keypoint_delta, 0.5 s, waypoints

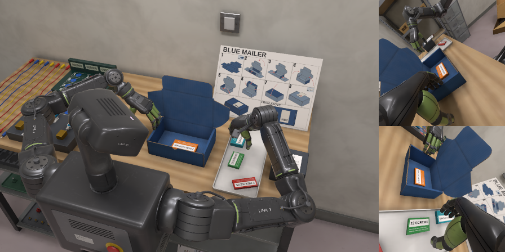R 165 916 931, 10 99 7, -55 0 84, 62, tips 15 8 124, 21 86 125, 4 85 125, -12 85 121, -27 88 109. L -207 929 1049, 3 100 1, -94 3 35, 76, tips 15 -1 124, 21 -92 125, 3 -92 125, -12 -93 121, -27 -91 108. Base. Camera 1868, -2 67 74, 100 3 0

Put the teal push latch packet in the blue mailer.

R540500552510501531475501485t500499500i500500500m500501500r500500500l500499500 L502510501489498501498503497t500500500i500499500m499496502r500501500l499498499
